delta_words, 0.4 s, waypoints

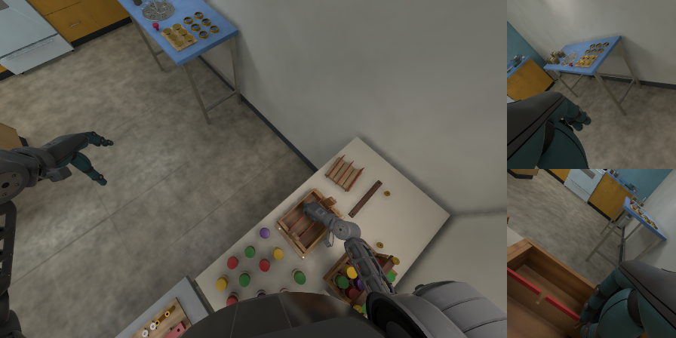R 269 866 80, -2 100 6, -63 -6 77, 0, tips 15 40 124, 23 53 125, 6 53 125, -10 43 56. L -411 431 178, 0 100 0, 18 0 -98, 96, tips 15 12 123, 21 -106 124, 4 -106 125, -13 -107 122. Base. Camera 1721, 0 94 34, 100 0 0

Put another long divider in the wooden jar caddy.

R down 3t501511496i499495498m499495497r500499501 L right 0 B500500500
